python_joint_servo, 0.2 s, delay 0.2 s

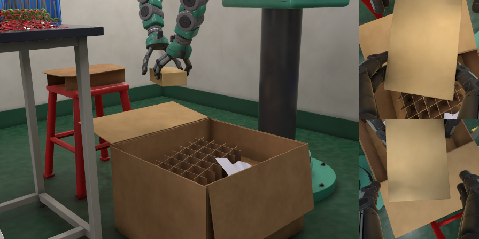R joints -24 22 26 26 29 6 -52, 531 -17 559, -1 50 -87, 100 0 -1, 126, tips 0 -75 146, 12 74 147, -12 74 147. L joints -4 22 10 30 -62 -8 48, 531 81 547, 17 -45 -88, -98 -8 -16, 94, tips 0 59 146, 12 -52 147, -12 -52 147. Camera 1035 1578 815, -33 -91 -27, -94 34 -2
right.servo_j([-0.416, 0.384, 0.450, 0.447, 0.505, 0.105, -0.901])
right.gripper.move(0.126)
right.move_thumb(0.000, -0.075, 0.146)
right.move_index(0.012, 0.074, 0.147)
right.move_middle(-0.012, 0.074, 0.147)
left.servo_j([-0.064, 0.388, 0.173, 0.525, -1.078, -0.138, 0.829])
left.gripper.move(0.094)
left.move_thumb(0.000, 0.059, 0.146)
left.move_index(0.012, -0.052, 0.147)
left.move_middle(-0.012, -0.052, 0.147)

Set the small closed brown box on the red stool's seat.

right.servo_j([-0.497, 0.396, 0.501, 0.435, 0.510, 0.104, -0.937])
left.servo_j([-0.063, 0.388, 0.174, 0.525, -1.081, -0.138, 0.830])
left.gripper.move(0.080)
left.move_thumb(0.000, 0.045, 0.146)
left.move_index(0.012, -0.041, 0.147)
left.move_middle(-0.012, -0.041, 0.147)
